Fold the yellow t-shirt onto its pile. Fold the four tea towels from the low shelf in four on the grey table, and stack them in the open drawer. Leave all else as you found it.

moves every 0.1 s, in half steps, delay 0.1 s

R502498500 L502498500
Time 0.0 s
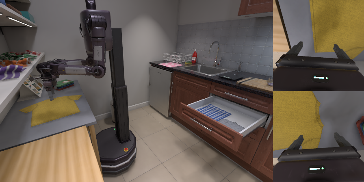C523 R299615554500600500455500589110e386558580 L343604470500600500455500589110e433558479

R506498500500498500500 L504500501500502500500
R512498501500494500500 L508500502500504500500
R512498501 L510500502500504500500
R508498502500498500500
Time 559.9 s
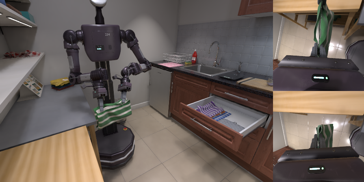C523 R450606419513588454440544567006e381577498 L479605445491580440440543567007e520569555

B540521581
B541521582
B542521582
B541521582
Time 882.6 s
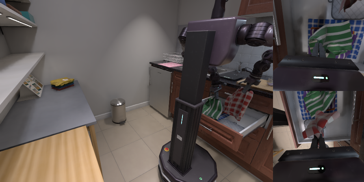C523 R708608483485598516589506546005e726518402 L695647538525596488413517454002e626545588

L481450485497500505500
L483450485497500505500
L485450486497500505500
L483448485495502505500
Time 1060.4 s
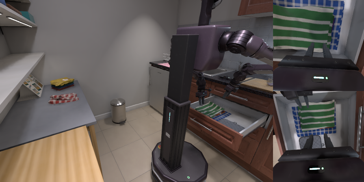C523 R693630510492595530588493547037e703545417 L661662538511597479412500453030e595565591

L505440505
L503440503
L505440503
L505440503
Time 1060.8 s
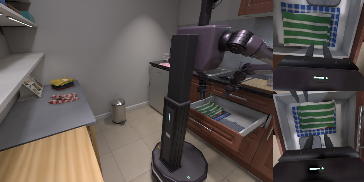C523 R693630510492595530588493547037e703545417 L662648539512597479412500453030e595561595

L505440503
L507438504
L505440503
L505448503e518480511
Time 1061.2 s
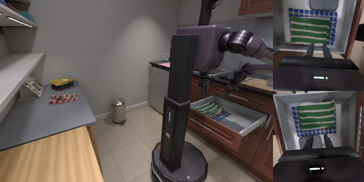C523 R693630510492595530588493547037e703545417 L664635540512597479412500453030e596557598

L505456503e521474514
L503466503e520476511
L500478500e515482508
L500488500
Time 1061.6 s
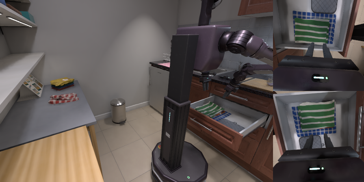C523 R693630510492595530588493547037e703545417 L665626541511597479412500453030e599552600

L498496500
hold
hold
B499500497
B495501488
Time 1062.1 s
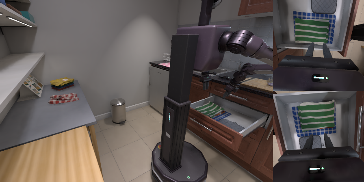C523 R693630510492595530588493547037e703545417 L665625541511597479412500453030e600551601

B490503474
B484504460
B479505448
B476506440
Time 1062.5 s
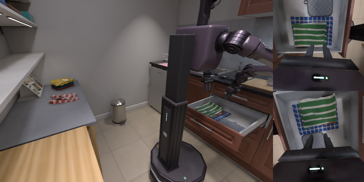C523 R690630500494595531592493538037e694545408 L665625533509597477408500462030e605551600

B474507433
B473508429
B472508428
B473508430
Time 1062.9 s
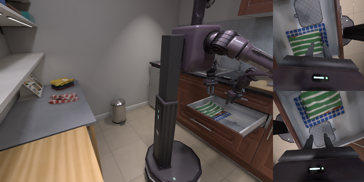C523 R680630477501595531598493518037e666545387 L663625515504597476402500482030e617551593

B475507435
B477506441
B481505451
B486504462
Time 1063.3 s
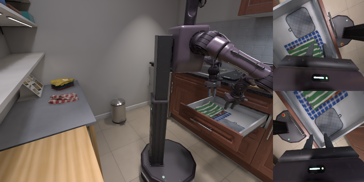C523 R666630459507595531600493499037e634545373 L657625499500597476400500502030e628551584

B491502475
B495501489
B498500496
B497499492
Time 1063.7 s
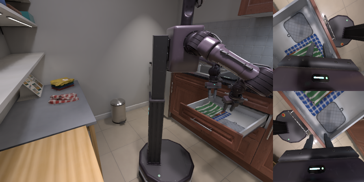C523 R662630453509595530599493492037e620545369 L655625494498597476400500508030e632551580

B493499484
B489499476
B485498469
B482498463
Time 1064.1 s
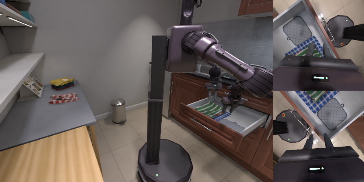C523 R657630448511595529599493487037e612545367 L652625489496597476401500514030e634551577

B480498457
B478498450
B475498444
B472498440
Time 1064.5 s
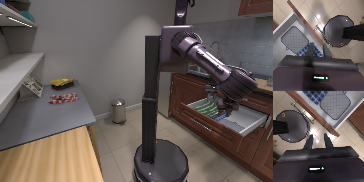C523 R641630435515595528596493473037e588545361 L643625477493597477404500528030e637551567

B470498435
B468498431
B467497427
B466497424
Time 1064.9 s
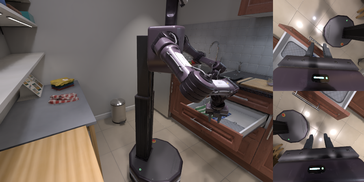C523 R617630421520595524588493453037e551545360 L626625461489597479412500547030e640551552

B465498422
B463498420
B463498419
B463498419
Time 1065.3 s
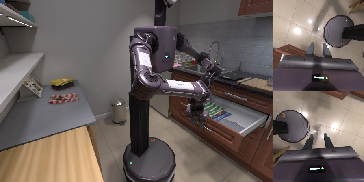C523 R584630411526595518574493433037e506545368 L604625447484597482426500567030e639551532

B463498419
B463497420
B464497422
B465498424
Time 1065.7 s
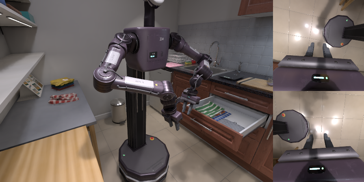C523 R550630409529595511555493417037e463545387 L578625440480597487445500584030e633551513

B467498426
B469498430
B470497434
B472497438
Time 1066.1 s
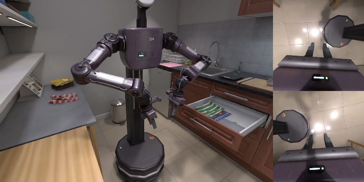C523 R520630415531595504535493407037e429545413 L554625439477597492465500594030e624551497

B474498444
B477498450
B480498455
B482498461
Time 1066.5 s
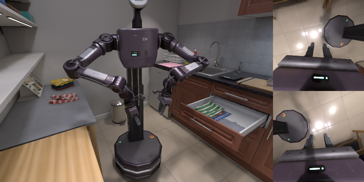C523 R498630424532595499519493402037e408545439 L536625441476597496482500598030e614551486

B485499468
B489499475
B492499482
B495499489
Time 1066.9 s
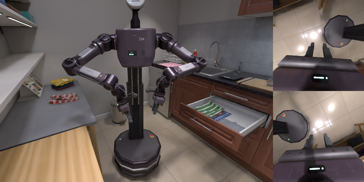C523 R487630430531595496509493401037e398545455 L526625444476597498491500600030e608551481

hold
B499497494
B497491485
B495485474
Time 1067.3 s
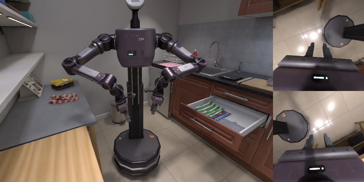C523 R484630431531595495507493400037e395545459 L524625444476597499494500600030e605551480

B493480464
B491475455
B489471447
B487467440
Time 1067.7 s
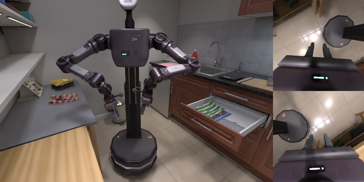C523 R462630436530595492495493400037e379545473 L502625445476597501506500600030e591551471

B486464434
B485462430
B484460426
B483459423
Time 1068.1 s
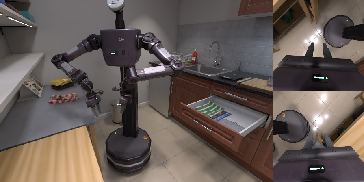C523 R426630451528595486474493404037e354545503 L468625451477597507526500596030e561551459

B483458422
B483458423
B483459425
B484461428
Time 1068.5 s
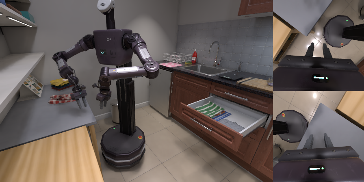C523 R390630478524595479452493413037e333545545 L430625467479597512549500587030e523551452

B486464432
B487467438
B488470445
B490474453
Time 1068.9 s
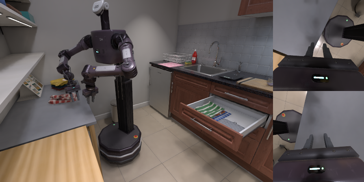C523 R365630506519595475435493424037e323545585 L402625488482597516566500575030e489551454

B493479461
B495484471
B497490481
B498495491
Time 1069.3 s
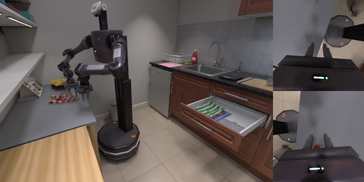C523 R354630524516595473427493432037e321545609 L389625501484597518574500568030e469551459

B501495492
B505487481
B509476463
B512465449
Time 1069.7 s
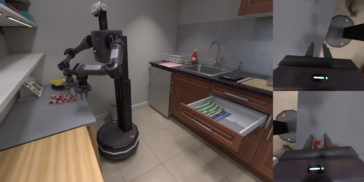C523 R350630529514595473424493436037e319545616 L383625504484597519577500564030e461551460

B513459440
B514456436
B513458439
B511464447
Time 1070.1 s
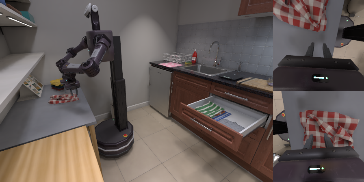C523 R323631558509595470413493451037e313545647 L352625528489597521587500549030e424551467

B508473460
B505485475
hold
hold
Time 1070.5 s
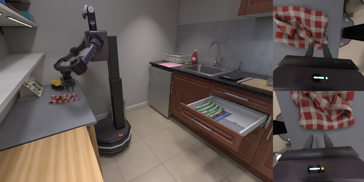C523 R313630577506595469408493461037e311545669 L339625543491597522592500539030e400551476

hold
hold
hold
hold
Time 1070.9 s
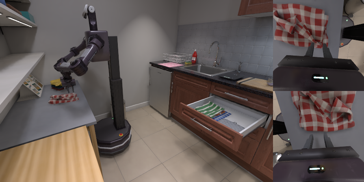C523 R315630574506595469408493460037e312545668 L340625541490597522592500539030e400551476

hold
hold
hold
R500496500 L498496500500496502500
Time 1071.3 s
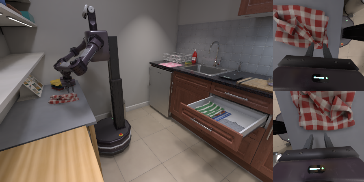C523 R314630575506595469408493460037e312545669 L339625542491597522592500539030e399551476

R496494499498500500503 L494494500501490502505
R492490498 L490492499501482502500
R490488498498502501505 L484492500501476504509
R486486497496502501500 L478492498500472506500
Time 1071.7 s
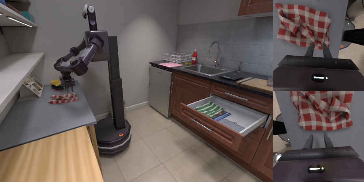C523 R313629575506595468408493461037e311544669 L337624542487597522587501549030e400551476

R484484496496502501508 L475492500500468506513
R485484494496502501500 L471492501502466507500
R485486494496500501500 L471494501502466507505
R483486496496500501500 L469496500502466509500
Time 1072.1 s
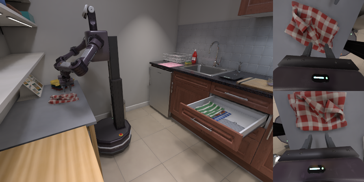C523 R309626573505594465408491462045e311543670 L331623541477596518573504569048e400552477

R483488496496502501505 L467496502500466508504
R483490496496502501500 L467498502500464506500
R483490496496502501504 L467500502498466508505
R483490496496502501500 L464504503498466508500
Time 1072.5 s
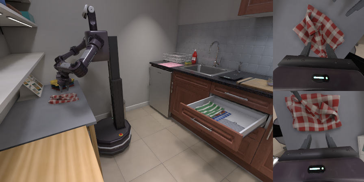C523 R305623572504592462408489464054e311542671 L323622541468594511551508586057e398555479

R483492496496500501503 L462508503498466508505
R481492495496500501500 L460510504498466508500
R481492493496502501500 L462512505496466507503
R483494494496502501500 L464514505496470507500
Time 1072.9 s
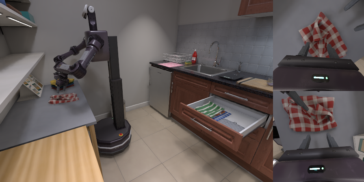C523 R300622571503591459407487465057e311542671 L314624542461592500526512596065e393559485

R487496495496502501503 L470512505499476506500
R490496498 L479508503499482504500
R494498499 L485506502499486504500
R499498498 L489512501500492502500e485498509
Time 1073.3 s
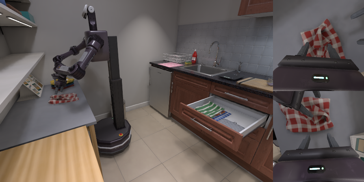C523 R297621570503590457407486466060e311542671 L307627543459591491509514599065e389563491

R502498499 L490518499498496501500
L490520498498496501500
L494522499498496501500
L496522499
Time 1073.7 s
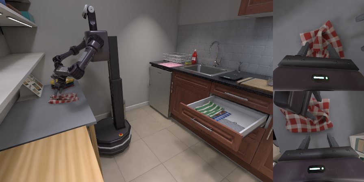C523 R297621570503590457407486466060e311542671 L305632543458590488504515599065e386563492

L496522501
L498518501
L498514500
hold
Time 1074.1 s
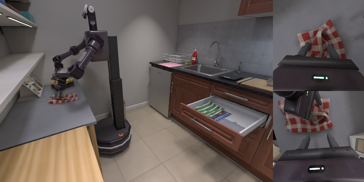C523 R297621570503590457407486466060e311542671 L303636543458590487504516599065e386563493

hold
hold
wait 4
R504498501
hold
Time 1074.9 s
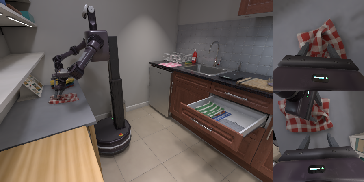C523 R297621570503590457407486466060e311542671 L303637543458590487504516599065e386563493

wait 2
L502500500500500500493
L502500500500500500485
hold
L502498500500500500477
hold
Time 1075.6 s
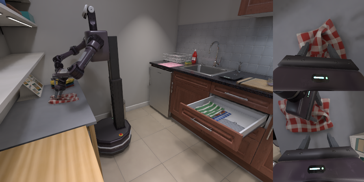C523 R297621570503590457407486466060e311542671 L303637543458590487504516599062e385563493

L502500500500500500478
hold
L502498500498500500491
hold
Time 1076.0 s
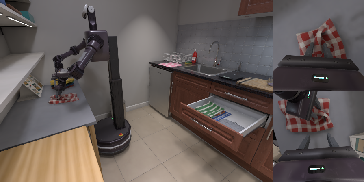C523 R297621570503590457407486466060e311542671 L303637543459590487504516599026e385563493

L502498500500500500492
hold
L504500499500500500493
hold
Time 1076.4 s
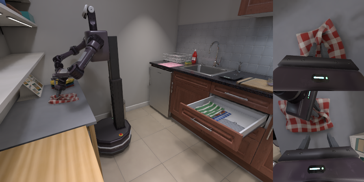C523 R297621570503590457407486466060e311542671 L303637543459590487504516599012e385563494

L502498500500500502494
L502498500500500502494
L502498500
hold
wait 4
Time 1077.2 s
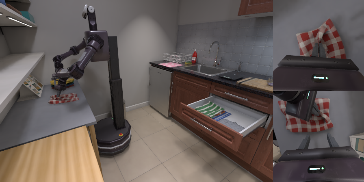C523 R297621570503590457407486466060e311542671 L303637544458590486504517599003e385563494

L502494499
L503490497500504500500
L501484496500506500500
L501480494502508500500
L502476492502510500500
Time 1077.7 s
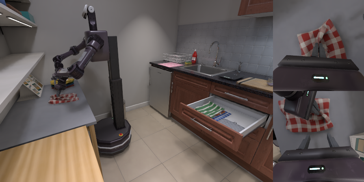C523 R297621570503590457407486466060e311542671 L303635543458590487506517598003e386563493

L502474492502512500500
L502472492504514501500
L501474490504516501500
L501482488501516502500e504478476
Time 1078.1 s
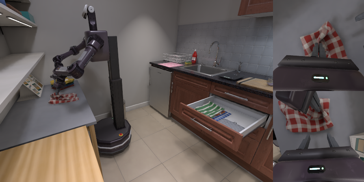C523 R297621570503590457407486466060e311542671 L303630541457590493515515598003e387560489

L501488488501518502500
L503492488501518502500
L503492488501518502500
L503494488500518502500
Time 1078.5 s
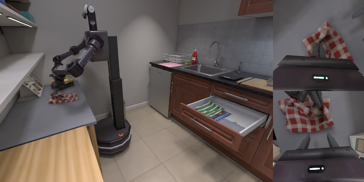C523 R297621570503590457407486466060e311542671 L303627539455589500528514595003e389556484

L502494490500518502500
L503496488500518502500
L501494488501518502500
L501494490501518502500
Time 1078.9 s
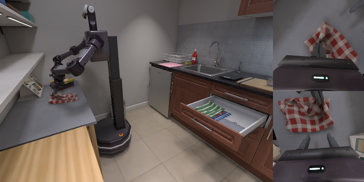C523 R297621570503590457407486466060e311542671 L303626536454589507541514590003e392553480

L502496490500518502500
L502498490499518504500
L501498490501520504500
L501498490501520502500
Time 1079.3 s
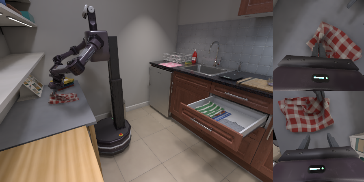C523 R297621570503590457407486466060e311542671 L303625534454588513553515583003e395551478

L500498492501518502500
L499500489501518502500
L499500489502518500500
L498502491504518501500
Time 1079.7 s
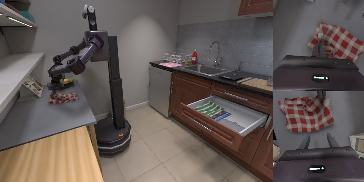C523 R297621570503590457407486466060e311542671 L303625532455587521565516575003e396549476

L496504491504518501500
L496506491501518502500
L496506491501518502500
L496508491504516501500
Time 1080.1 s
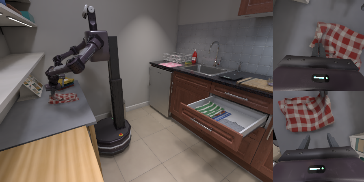C523 R297621570503590457407486466060e311542671 L302627529457586529574515565003e396548475

L496508491504516501500
L496506493501514502500
L496504493501512502500
L498506493502510500500
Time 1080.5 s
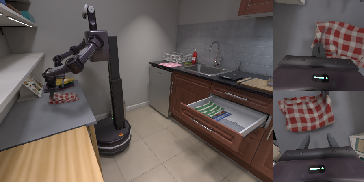C523 R297621570503590457407486466060e311542671 L300629527460584536582514556003e395547476

L497504495502508500500
L499502498500508500500
L500502498
L500500500500502500500
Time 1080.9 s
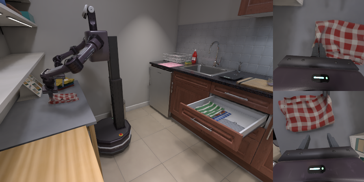C523 R297621570503590457407486466060e311542671 L299630526463584540585514550003e393547476

hold
hold
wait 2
R499500496498500500500 L502500500
R496502491 L502500499500502500500
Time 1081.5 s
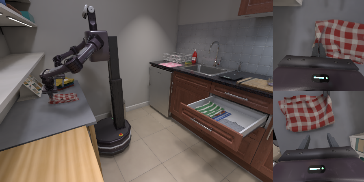C523 R297621570503590457407486466060e311542671 L299630526463584540586514549003e392547476

R495504486496498499500 L500502498502502499500
R492504482496498499503 L499502498503502497500
R489506477496498499500 L500502498503504497500
R488508474496496499504 L501504496
